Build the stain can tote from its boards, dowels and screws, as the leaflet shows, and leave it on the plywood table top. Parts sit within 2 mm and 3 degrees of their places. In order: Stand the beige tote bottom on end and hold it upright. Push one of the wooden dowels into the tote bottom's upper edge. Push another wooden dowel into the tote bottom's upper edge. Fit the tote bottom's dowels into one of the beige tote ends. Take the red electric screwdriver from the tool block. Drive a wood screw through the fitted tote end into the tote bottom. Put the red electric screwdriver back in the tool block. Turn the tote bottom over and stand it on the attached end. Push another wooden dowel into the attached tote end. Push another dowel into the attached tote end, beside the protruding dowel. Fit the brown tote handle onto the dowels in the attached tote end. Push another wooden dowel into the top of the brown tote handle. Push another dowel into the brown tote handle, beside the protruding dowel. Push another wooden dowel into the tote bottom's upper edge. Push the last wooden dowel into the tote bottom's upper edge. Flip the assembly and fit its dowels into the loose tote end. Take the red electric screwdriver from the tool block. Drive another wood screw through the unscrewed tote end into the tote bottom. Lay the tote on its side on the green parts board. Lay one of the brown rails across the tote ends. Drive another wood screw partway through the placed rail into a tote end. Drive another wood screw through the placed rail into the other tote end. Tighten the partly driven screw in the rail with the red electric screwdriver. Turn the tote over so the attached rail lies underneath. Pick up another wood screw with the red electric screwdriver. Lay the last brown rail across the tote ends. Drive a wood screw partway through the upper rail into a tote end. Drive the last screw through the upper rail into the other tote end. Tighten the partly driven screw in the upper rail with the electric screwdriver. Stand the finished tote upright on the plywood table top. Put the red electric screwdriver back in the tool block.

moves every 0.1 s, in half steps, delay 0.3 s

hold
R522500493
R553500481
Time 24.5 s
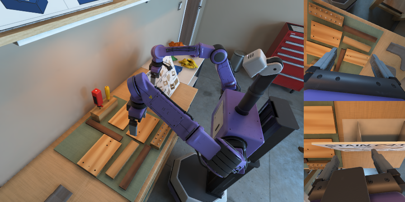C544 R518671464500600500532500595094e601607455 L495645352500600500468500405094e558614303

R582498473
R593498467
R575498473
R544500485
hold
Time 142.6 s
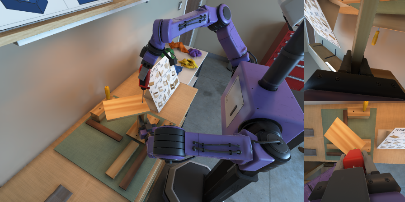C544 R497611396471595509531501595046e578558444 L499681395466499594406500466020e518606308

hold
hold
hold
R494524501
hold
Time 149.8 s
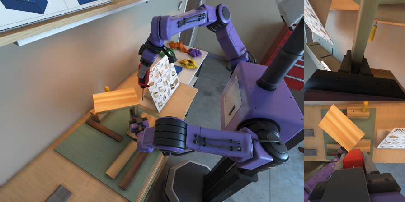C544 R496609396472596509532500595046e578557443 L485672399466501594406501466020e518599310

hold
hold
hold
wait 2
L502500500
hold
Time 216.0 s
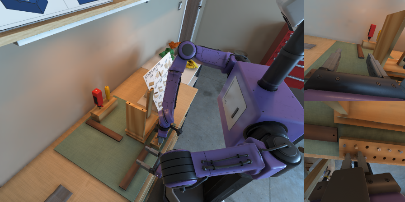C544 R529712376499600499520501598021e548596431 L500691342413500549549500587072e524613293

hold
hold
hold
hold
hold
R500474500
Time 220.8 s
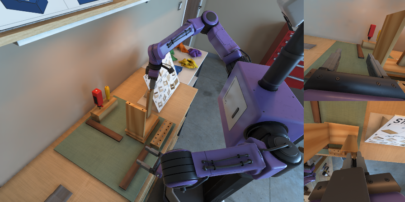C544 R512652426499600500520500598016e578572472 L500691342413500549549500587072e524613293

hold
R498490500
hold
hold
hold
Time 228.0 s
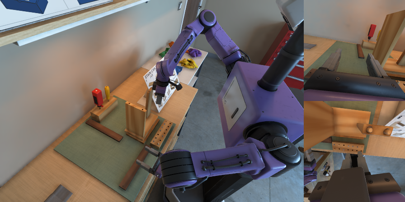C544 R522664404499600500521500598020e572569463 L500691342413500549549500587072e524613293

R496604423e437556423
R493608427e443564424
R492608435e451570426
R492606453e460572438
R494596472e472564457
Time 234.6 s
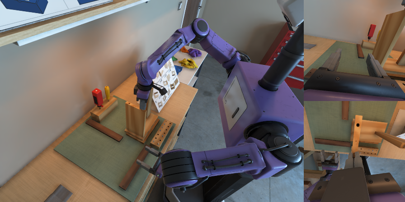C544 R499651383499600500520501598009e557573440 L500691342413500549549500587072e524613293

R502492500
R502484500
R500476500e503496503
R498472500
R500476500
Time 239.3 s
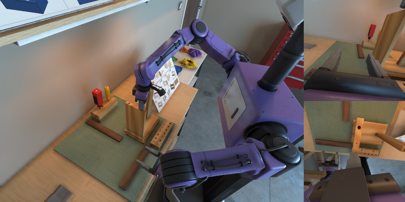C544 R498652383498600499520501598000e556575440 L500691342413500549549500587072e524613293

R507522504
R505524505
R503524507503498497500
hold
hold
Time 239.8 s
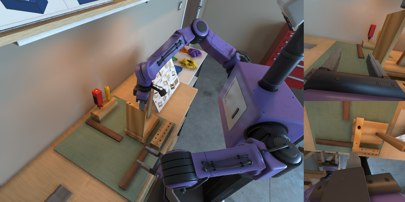C544 R499652383498600499521502598000e557574441 L500691342413500549549500587072e524613293

hold
R521494498500500498521
R541472492e516476510
R565492483e518474512
R579528476e510486510
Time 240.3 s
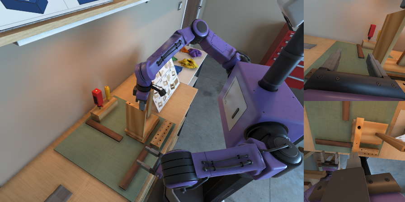C544 R498652383498600499520501598000e557574440 L500691342413500549549500587072e524613293

R583578475e498502502
R575602475e489516495
R560614478500500498500e479528485
R550620478e473538476
R542622474e468546467
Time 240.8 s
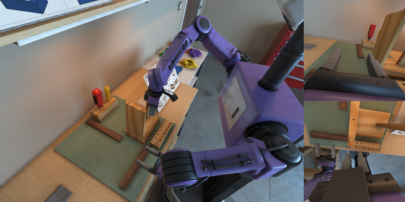C544 R513657379499600500521500598021e559571442 L500691342413500549549500587072e524613293

R537624471e466552458
R530624468e465560452
R521624468e468566448
R513618476e473570455
R507604487e479564463
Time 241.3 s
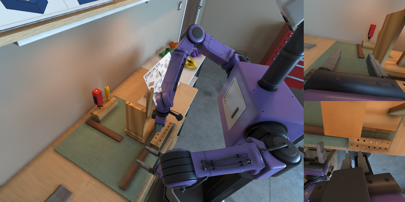C544 R523684374500600500520500598021e553579436 L500691342413500549549500587072e524613293

R503568495e488544481
R500534498e494522489
hold
hold
hold
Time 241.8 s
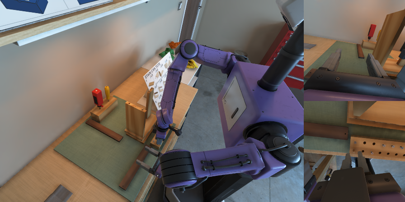C544 R526706370500600500520500598021e548593427 L500691342413500549549500587072e524613293

R498512500
R498524500
R498534500
R498532500
hold
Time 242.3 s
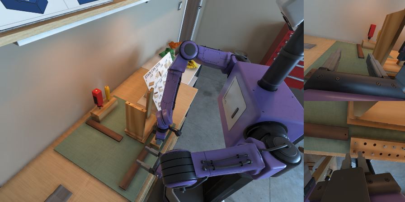C544 R525707370500600500520500598021e548594427 L500691342413500549549500587072e524613293

hold
R502502500
hold
hold
R500500500500500500479
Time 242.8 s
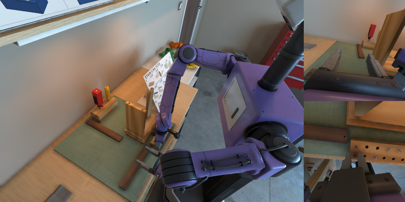C544 R525712369500600500520500598021e547597425 L500691342413500549549500587072e524613293

hold
hold
hold
hold
hold
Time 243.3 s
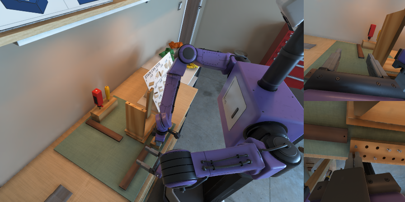C544 R525712370500600500520500598006e547597425 L500691342413500549549500587072e524613293

R500474500
R500448500e506466518
R497414503e512446529
R496396509e519436537
R490382516e524430540
R488378520e529430545
R485376523e533434546 L500500500
R480376526e535440545
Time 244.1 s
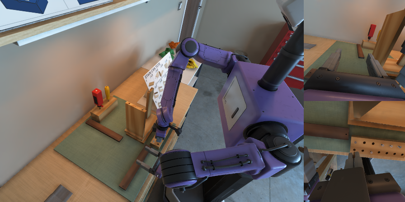C544 R525700370499600500521500598006e549589429 L500691342413500549549500587072e524613293

R473376529e536446543
R469378530e535454538
R458382532e530462531
R450386534e525470524
R435394537e517480516
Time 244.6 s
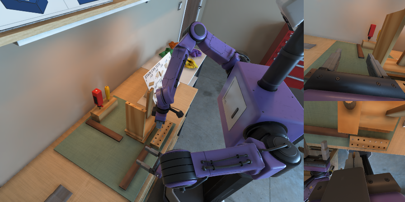C544 R521673375499600499520501598006e556575439 L500691342413500549549500587072e524614293

R422408538e507492506
R406424539e493506492
R395440541e482518480
R387458541e472530469
R387474541e467540462
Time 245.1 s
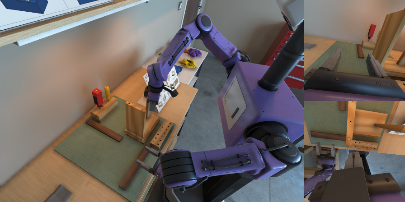C544 R509649382500600499520501598006e561569444 L500691342413500549549500587072e524613293

R404502535e467546464
R429524525
R460528516
hold
R496506501
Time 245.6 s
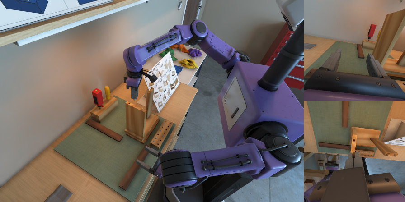C544 R486640391501600499520500598006e555576438 L500691342413500549549500587072e524613293

hold
hold
hold
hold
R502508500
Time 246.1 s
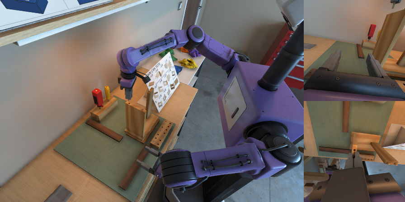C544 R481644393500600500520500598006e553580436 L500691342413500549549500587072e524613293

R504516501
R504524501
R502526500
R502524498
R500522498
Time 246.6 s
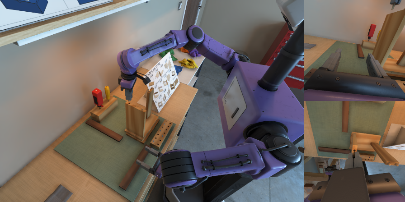C544 R481645393500600500520500598006e553580436 L500691342413500549549500587072e524613293

R500516500
R500514500
R500512500
R498514502
hold
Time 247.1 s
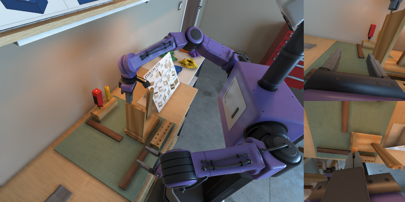C544 R482650393500600500520500598006e552582436 L500691342413500549549500587072e524613293

hold
hold
R500508500500500500510
R500506500
R500496500
R500480500
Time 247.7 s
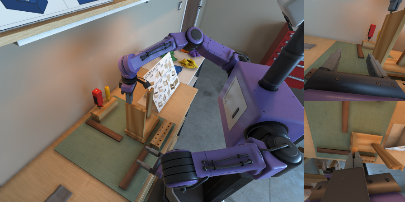C544 R482651393500600500520500598006e552582436 L500691342413500549549500587072e524614293

R502472498
R502470498
R500480500
hold
hold
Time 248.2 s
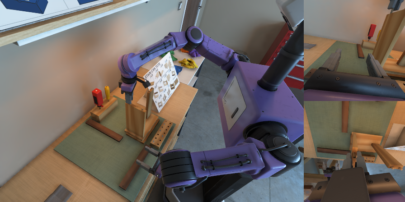C544 R482649393500600500520501598016e553581436 L500691342413500549549500587072e524613293

hold
hold
R502500500500500500484
hold
R500500500
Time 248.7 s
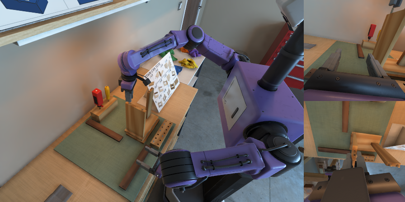C544 R482647393500600500520500598016e553580436 L500691342413500549549500587072e524613293

hold
R500500500
R500506500e497508503
R500514500e497512505
R500522500
R498524502
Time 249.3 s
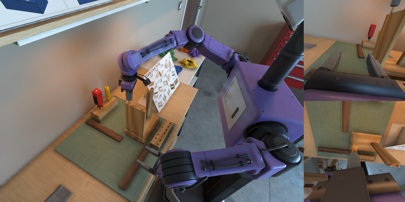C544 R482647393500600500520500598000e553580436 L500691342413500549549500587072e524613293

R498526502
R498530502
R498534502
R496536501
R495538503
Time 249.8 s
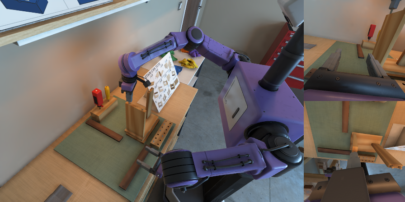C544 R482649393499600499520501598000e552582436 L501691342413500549549500587072e524613293

R495540503
R493540503
hold
hold
hold
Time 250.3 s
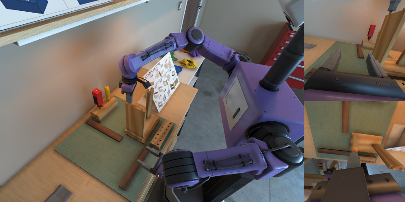C544 R482651393498600499520501598000e552582436 L501691342413500549549500587072e524614293

R495538503
hold
R495538503
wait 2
R493548503
R491556504
R491556502
R489506502500500498510
R491504502500500498505
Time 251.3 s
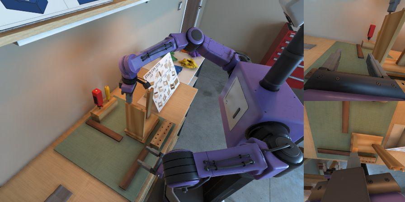C544 R481651393498600499520501598000e552583436 L501691342413500549549500587072e524614293

hold
hold
hold
hold
R498504498
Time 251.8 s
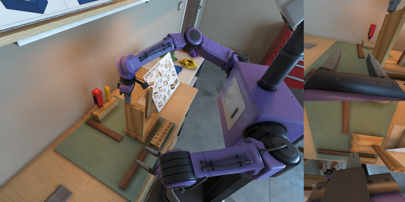C544 R480652393499600499521501598000e552583436 L500691342413500549549500587072e524613293

R500506498
R509510498500500498500
R513514497
R511520496
R507522497
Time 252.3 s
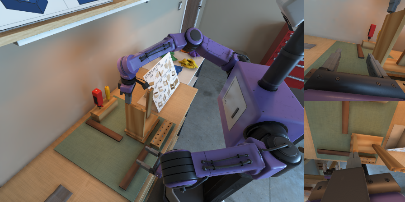C544 R480652393499600499521501598000e552583436 L500691342413500549549500587072e524613293

hold
hold
hold
hold
R511494498 L506500530500500500478
R514468503e506488510 L511500564
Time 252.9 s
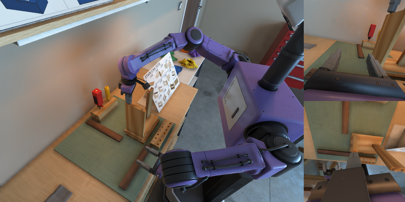C544 R481652393498600500521501598000e552582436 L500691342413500549549500587072e524613293

R515464526 L518498598
R513470554 L522498613
R516494569 L525498622
R513506564 L525500622
R508508541 L521500609
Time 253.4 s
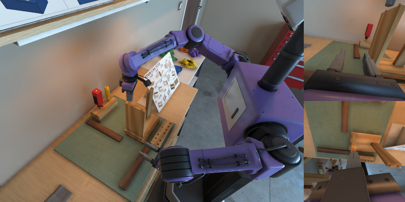C544 R482648395499600500521500598000e553580438 L502691353413500549549500587050e524615297

L517500590
L512500556
hold
hold
hold
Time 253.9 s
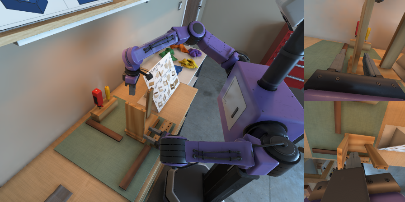C544 R484648405499600499521501598000e556578446 L506691377413500549549500587050e525622310

L500500500
L496500501
L479500512
L460500522
L446500533
L439500536
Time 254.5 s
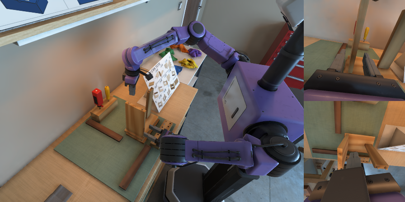C544 R484648405499600500521500598000e556578446 L506691379413500549549500587050e526622312

L437500535
L442500532
L460500522
hold
hold
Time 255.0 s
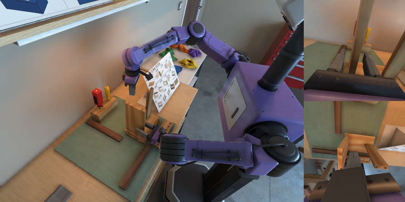C544 R484648405499600500521500598000e556578446 L494691386413500549549500587050e526622313

R502500500
hold
hold
hold
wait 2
L502500500
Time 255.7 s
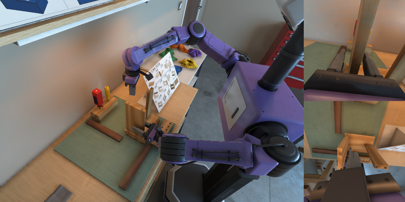C544 R485648405499600500521500598000e556578446 L491691388413500549549500587050e526622314

hold
hold
L500500500500500500460
L500500500500500500460
L500500500500500500460
L500500500500500500480
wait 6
R502496470
R507494438e489500467
R511494404e485500448
R512500388e483502437
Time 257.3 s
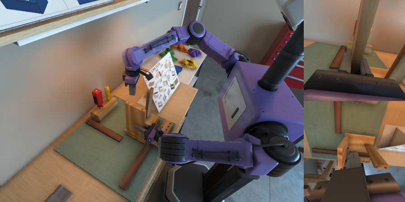C544 R485648405499600500521500598000e556578446 L491691388413500549549500587020e526622314

R513506382e481504426
R514512380e482510420 L500496500
R511516382e482518414 L500474500
R507518383e487524411 L502446500499500504500
R505514393e490526416 L506420499499502516500
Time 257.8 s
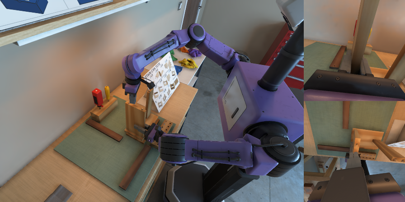C544 R487648386500600500521500598000e553578435 L491691388413500549549500587020e526622314

R503512409 L516408499500502529500
R504506442 L525414497497502540500
L531424499495500544500
L533438499492498545500
L534444501490496545500
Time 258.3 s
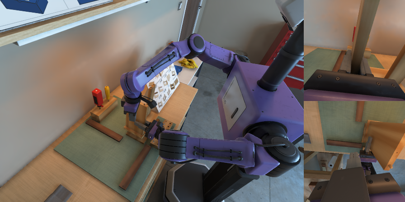C544 R488651362500600500521500598000e551583417 L491680387413495550550506587020e525615313

L536446502489494543500
L538448502487492542500
L538450502485490542500e502512502
L538452504483488541500e496530472
L536454506483486539500e492552441
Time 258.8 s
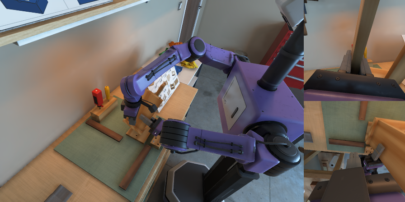C544 R488652359500600500521500598000e551584414 L498667387418472550542530586020e526611319

R500500498 L535456508482484537500e496562436
L533458507480484537500e499550449
L533458509478482534500
L532460513478482534500
L531462517479480532500
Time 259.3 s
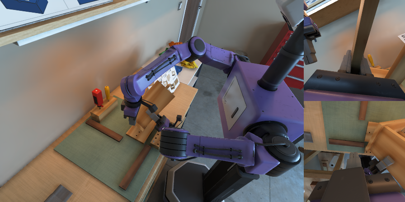C544 R488652359500600500521500598000e551584414 L506657388424456548521553582020e525617313

L529464519477478532500
L525466518475478529500
L523468517474476527500
L522470519474476525500
L522472521472476525500
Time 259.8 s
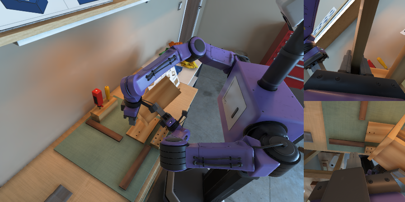C544 R488652359500600500521500598000e551584414 L513649391429447547494570571020e525623308

L520474523472476525500
L515476524471476522500
L513480523471476522500
L513482525469476520500
L511484525469478520500
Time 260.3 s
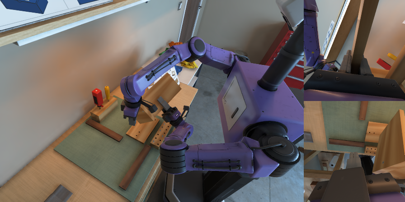C544 R488652359500600500521500598000e551584414 L517643395430445546468581549020e526625308

L511486527469478520500
L509490526467478519500
L506492528466478517500
L504496528464478517500
L502496527464478515500
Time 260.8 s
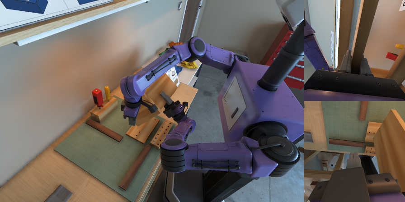C544 R488652359500600500521500598000e551584414 L520640400429447546450584520020e527627310

L502500527464478515500
L500504527462480514500
L498506528460480514500
L498510528459480511500
L496512528459480510500
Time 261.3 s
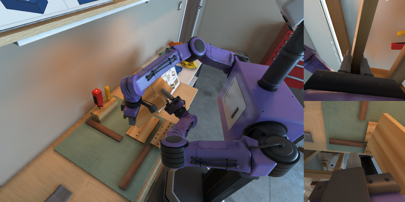C544 R488652359500600500521500598000e551584414 L520640406426452547441579487020e527628314

L496518526459482510500
L496520526459484510500
L494524525457486509500
L493526525456486507500
L491530525456486507500
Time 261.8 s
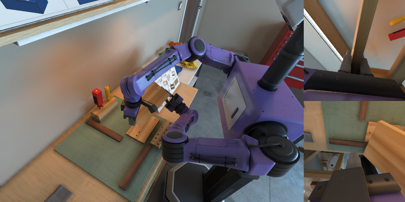C544 R488652359500600500521500598000e551584414 L519643412421462549440566455020e528628318

L491534523454488506500
L491540523454488504500
L491544521454490504500
L492548519454490502500
L492554517453492502500
